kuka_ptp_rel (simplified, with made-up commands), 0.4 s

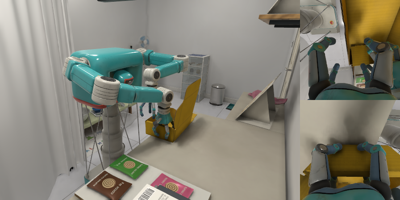R joints 81 37 -84 94 -93 71 115, 453 -84 828, 0 11 -99, -74 66 8, 57, tips 0 -34 122, 32 0 121, 0 37 122, -35 0 122. L joints 90 21 -78 105 -99 80 146, 349 -41 893, 9 -10 -99, 74 68 0, 89, tips 0 51 123, 51 0 124, 0 -51 123, -52 0 123. Torso joints 408. Base. Camera 857 -856 1327, -51 79 -34, 84 55 2

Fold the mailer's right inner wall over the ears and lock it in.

R: PTP_REL {A1 -0.03, A2 0.07, A3 0.01, A4 0.05, A5 0.00, A6 -0.03, A7 -0.03}
R: GRIP(40.3)
R: SET_thumb({thumb_x 0.0, thumb_y 3.9, thumb_z -0.8})
R: SET_index({index_x -5.1, index_y 0.0, index_z -2.4})
R: SET_middle({middle_x 0.0, middle_y -5.5, middle_z -2.2})
R: SET_ring({ring_x 5.5, ring_y 0.0, ring_z -1.9})
L: PTP_REL {A1 -1.33, A2 -1.58, A3 -1.46, A4 -2.04, A5 -2.19, A6 -1.66, A7 -1.22}
L: GRIP(89.0)
